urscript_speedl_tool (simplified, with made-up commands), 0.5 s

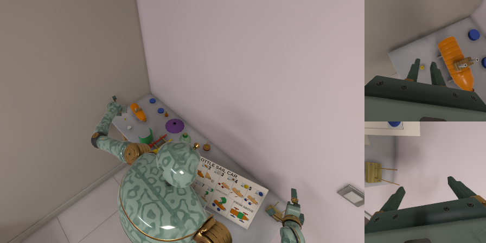R 509 961 321, 44 42 79, 1 -88 47, 110. L -466 1130 1060, -4 80 60, 100 1 5, 28. Base. Camera 1230, 0 76 65, 100 0 0

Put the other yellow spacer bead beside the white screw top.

right: speedl(in_tool([0.082, -0.258, -0.070, 1.15, 0.11, 0.88]), a=5)
right: rq_move(0)
left: speedl(in_tool([0.000, 0.000, 0.000, 0.00, 0.00, 0.00]), a=5)
left: rq_move(191)
set_base([0.000, 0.000, 0.000])
